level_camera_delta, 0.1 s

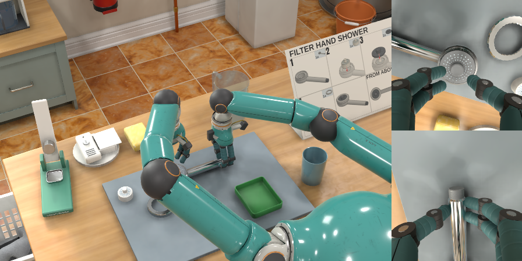R 48 1315 1286, 0 100 0, 42 0 -91, 17, tips 0 -16 145, 12 18 146, -12 18 146. L -96 1253 1218, 3 100 4, -76 5 -65, 28, tips 0 23 144, 12 -23 146, -12 -22 146. Base. Camera 1351, -2 68 73, 100 2 0

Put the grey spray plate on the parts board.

R500500500500500500485t500528486i500474487m500474487 L500501499500500500505t500503501i500498501m500497501
